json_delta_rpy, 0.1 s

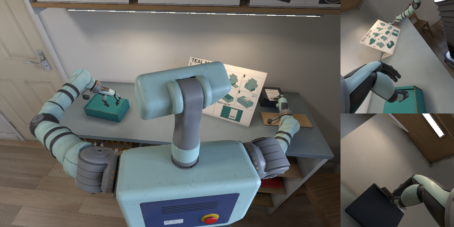R 554 -626 81, 86 -19 -47, 46 -10 88, 0, tips 13 33 105, 18 44 106, 3 45 106. L 550 296 141, 0 0 -100, -23 97 0, 34, tips 13 -16 104, 18 -63 105, 4 -63 105. Base. Camera -229 57 820, 70 -6 -71, -10 -100 -1

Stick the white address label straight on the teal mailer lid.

{"right": {"grip": 0.01, "thumb": {"thumb_x": 0.4, "thumb_y": 4.2, "thumb_z": -2.1}, "index": {"index_x": 0.0, "index_y": -3.1, "index_z": -1.5}, "middle": {"middle_x": 0.1, "middle_y": -1.5, "middle_z": -0.6}}}
